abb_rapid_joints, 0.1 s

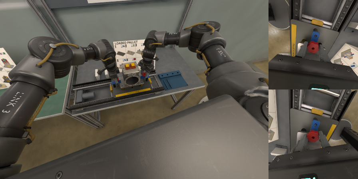R joints 89 34 -106 86 -70 2 31, 564 -274 177, 1 6 -100, -93 -36 -3, 39. L joints 93 -14 -126 54 -57 26 70, 589 -39 177, -2 -8 -100, 100 -9 -1, 39. Torso joints 838. Base. Camera 115 -24 740, 51 -18 -84, -34 -94 0
T_ROB_R: MoveAbsJ [88.9,34.0,-105.8,86.3,-70.4,2.0,31.1], vmax, fine, tool0;
T_ROB_R: g_MoveTo 38.8;
T_ROB_L: MoveAbsJ [93.4,-13.8,-125.6,53.8,-56.8,25.6,69.5], vmax, fine, tool0;
T_ROB_L: g_MoveTo 38.6;
Set_torso [837.8];
Set_base [0.0,0.0,0.0];

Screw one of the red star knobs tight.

T_ROB_R: MoveAbsJ [88.0,34.4,-104.4,86.1,-71.1,1.3,59.0], vmax, fine, tool0;
T_ROB_R: g_MoveTo 0.1;
T_ROB_L: MoveAbsJ [94.0,-13.8,-126.4,55.3,-55.6,25.0,41.4], vmax, fine, tool0;
T_ROB_L: g_MoveTo 1.4;
